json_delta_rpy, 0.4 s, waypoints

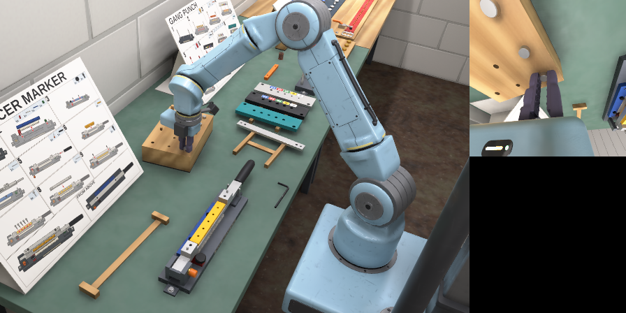R 572 -40 930, 0 0 -100, -100 9 0, 10. Base. Camera 85 862 1717, 28 -73 -62, -90 -42 9

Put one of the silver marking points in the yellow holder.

{"arm": {"position": {"x": -0.9, "y": 1.2, "z": 34.2}, "grip": 0.00}}
